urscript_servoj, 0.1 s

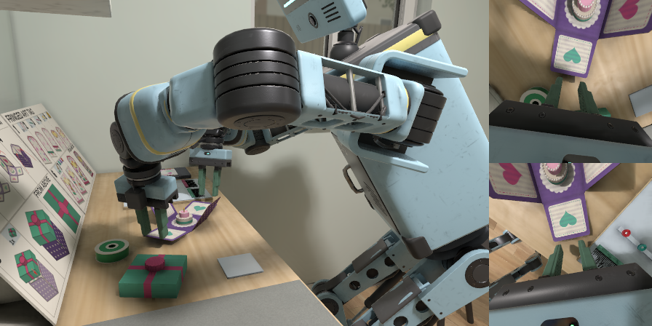R joints 91 20 -62 106 -114 100 -1, 478 -33 40, 4 20 -98, 97 -26 -1, 30. L joints -44 137 62 94 -70 65 -63, 546 228 40, -4 -20 -98, -96 27 -1, 31. Torso joints 338. Base. Camera 320 853 337, 6 -97 -23, -100 -7 1
servoj([1.5966, 0.3571, -1.0735, 1.8479, -1.9837, 1.7502, -0.0242]) # right
rq_move(185) # right
servoj([-0.7761, 2.3868, 1.0827, 1.6342, -1.2208, 1.1340, -1.1038]) # left
rq_move(183) # left
set_torso([0.338])
set_base([0.000, 0.000, 0.0000])

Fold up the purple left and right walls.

servoj([1.5805, 0.3607, -1.0873, 1.8299, -2.0036, 1.7246, -0.0436]) # right
servoj([-0.7989, 2.3987, 1.0734, 1.6180, -1.2281, 1.1109, -1.1105]) # left
